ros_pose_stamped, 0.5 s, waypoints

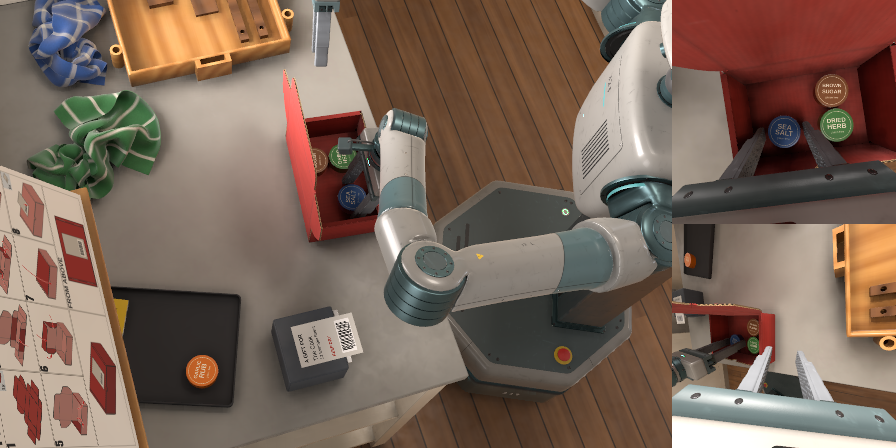R 652 -133 136, -9 46 -88, 16 -87 -47, 44. L 544 111 26, 20 7 -98, 32 -95 0, 70. Base. Camera 672 849 1616, -6 -39 -92, -99 -11 11
right_pose: {position: {x: 0.6518, y: -0.1330, z: 0.1363}, orientation: {x: -0.966, y: -0.089, z: 0.023, w: 0.243}}
right_gripper: {position: 0.0443}
left_pose: {position: {x: 0.5436, y: 0.1114, z: 0.0255}, orientation: {x: -0.981, y: -0.161, z: -0.104, w: 0.018}}
left_gripper: {position: 0.0695}
base: {forward: 0.0000, left: 0.0000, turn_left: 0.000}

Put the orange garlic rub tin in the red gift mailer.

right_pose: {position: {x: 0.6515, y: -0.1333, z: 0.1365}, orientation: {x: -0.966, y: -0.089, z: 0.023, w: 0.242}}
left_pose: {position: {x: 0.5363, y: 0.1584, z: 0.1098}, orientation: {x: -0.981, y: -0.161, z: -0.104, w: 0.018}}
base: {forward: -0.0001, left: 0.0001, turn_left: 0.000}
